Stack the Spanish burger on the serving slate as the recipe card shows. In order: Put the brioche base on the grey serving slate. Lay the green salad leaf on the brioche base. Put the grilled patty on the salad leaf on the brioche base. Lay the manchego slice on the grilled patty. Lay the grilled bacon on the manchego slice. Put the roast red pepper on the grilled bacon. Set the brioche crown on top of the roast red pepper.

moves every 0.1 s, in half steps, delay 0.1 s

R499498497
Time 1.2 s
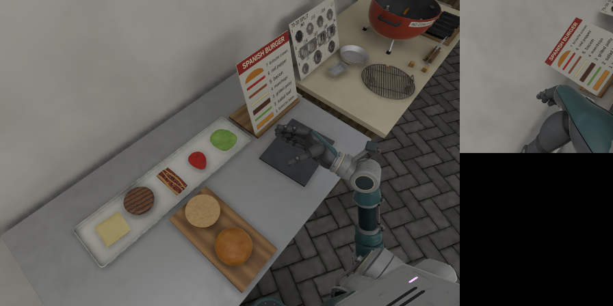C556 R543648358401497488488504599096t515488623i521606624m504606625r487607622l472604602e614716293

hold
Ri501500500r500489501l500498501
Ri502500500m501500500r500458494l502476507
Rm502500500r502436467l506446496
Rm502500500r503448447l507438468
R499500497i501500500r502475456l504461454
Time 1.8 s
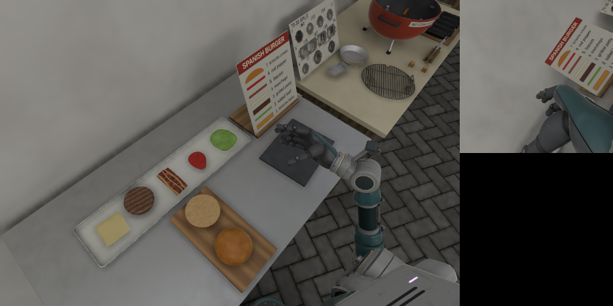C556 R543648358401497488488504599096t515488623i523605624m505606625r488551604l476564606e614716293

Rl502488462
hold
Rr500501495l501500494
Rl500500498 B505502500
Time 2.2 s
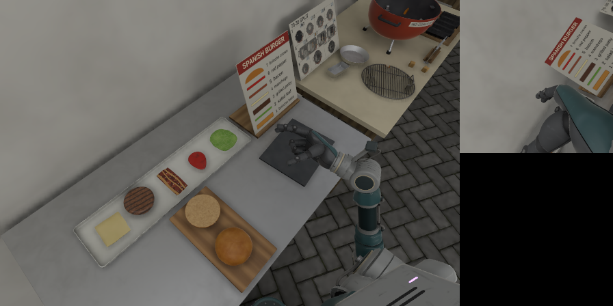C556 R543648358401497488488504599096t515488623i524605624m506606625r490539571l479539561e614716293

B516507500
B531514500
B541519500
B544519500
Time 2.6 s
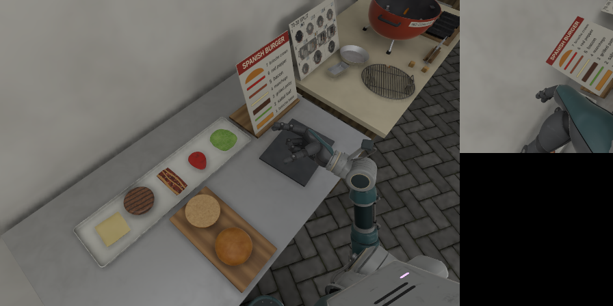C556 R536648361401497488488504599096t515488623i524605624m506606625r490540567l478539560e604716298

B537516499
B523510499
hold
hold
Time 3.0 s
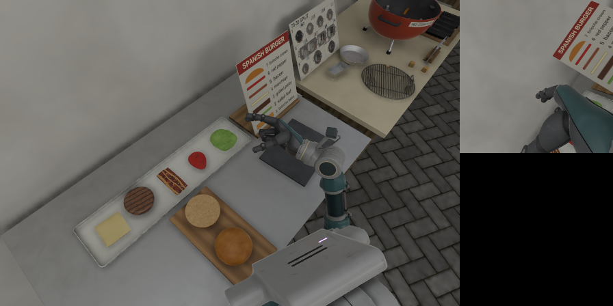C556 R520648368401497488488505599096t515488623i524605624m506606625r490540567l478539560e593716303

hold
hold
hold
hold
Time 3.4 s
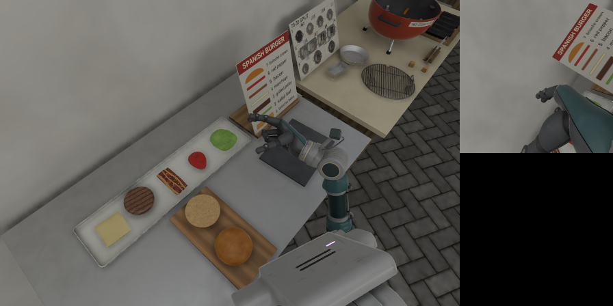C556 R523648367401497488488504599096t515488623i524605624m506606625r490540567l478539560e594716303

hold
hold
R491472500501500494500t500502501i500495501m500498500
R478448505500498487500t500507501i500489501m500492500
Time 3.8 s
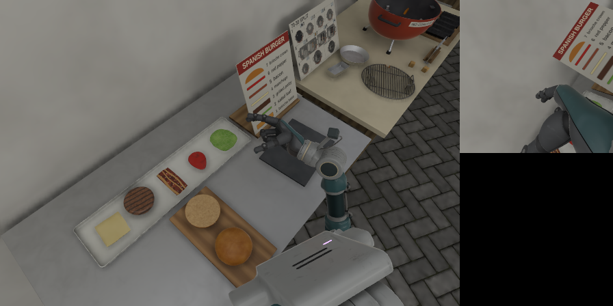C556 R522648367401497488488505599096t515488623i524605624m506606625r490540567l478539560e594715305

R459440516500496478500t500511501i500486501m500488500
R442450527500496469500t500512501i500488500m500488500
R431468531501496462500t500512500i500489500m500488500
R431488527500496460500t500512500i500489500m500488500
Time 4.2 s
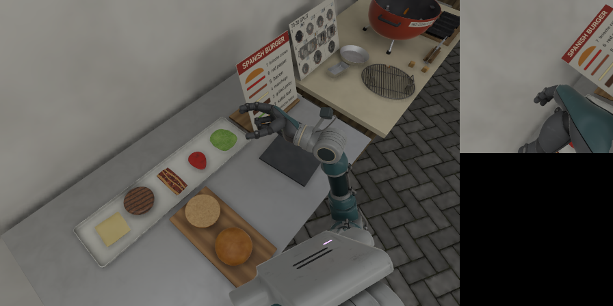C556 R513638372402515485486507599077t515500624i524589626m506594625r490540567l478539560e602696331

R436510518499496462500t500512500i500496500m500488500
R440524509499496462500t500505500i500496500m500495500
R448540492499494462500t500504500i500497500m500495500
R457552479499492462500t500499500i500499500m500499500
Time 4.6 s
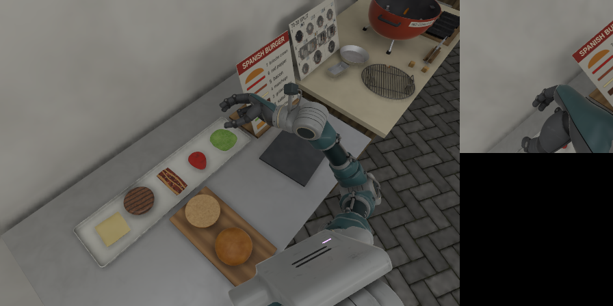C556 R500642376411541482486512598056t515511624i524582626m506582625r490540567l478539560e605675344

R465564463499492462500t500511499i500495499m500494499r500500498l501500499
R470572452499492462500t500501500i500499500m500499500r500500499l501500500
R474576443499490462500t500508499i500495499m500495499l500500499
R478576440499488462500t500497500i500501500m500502500l500500501
